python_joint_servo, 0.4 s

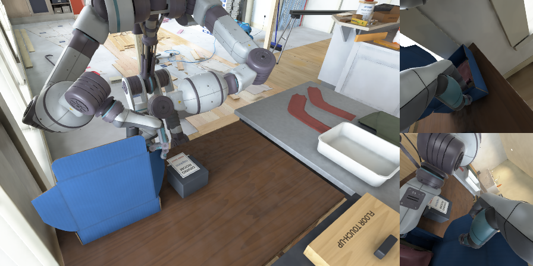R joints 32 44 1 118 75 -83 -54, 610 -316 230, 35 -2 -94, 25 97 7, 25, tips 21 26 153, 22 89 154, 9 54 93. L joints 86 7 -100 103 42 -51 17, 483 -316 65, 24 1 -97, -4 100 0, 0, tips 21 -43 153, 25 -67 155, 9 -56 79. Torso joints 509. Base. Camera 1116 -518 736, -63 47 -61, 58 82 3
right.servo_j([0.559, 0.776, 0.024, 2.067, 1.311, -1.444, -0.945])
right.gripper.move(0.025)
right.move_thumb(0.021, 0.026, 0.153)
right.move_index(0.022, 0.089, 0.154)
right.move_middle(0.009, 0.054, 0.093)
left.servo_j([1.505, 0.123, -1.740, 1.800, 0.729, -0.882, 0.290])
left.gripper.move(0.000)
left.move_thumb(0.021, -0.043, 0.153)
left.move_index(0.025, -0.067, 0.155)
left.move_middle(0.009, -0.056, 0.079)
torso.move(0.509)
base.move(0.000, 0.000, 0.000)

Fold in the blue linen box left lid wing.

right.servo_j([0.575, 0.762, 0.006, 2.082, 1.232, -1.438, -0.807])
right.move_middle(0.009, 0.054, 0.092)
left.servo_j([1.502, 0.125, -1.744, 1.797, 0.728, -0.881, 0.289])
left.move_thumb(0.025, -0.051, 0.151)
left.move_index(0.027, -0.056, 0.152)
left.move_middle(0.009, -0.056, 0.078)
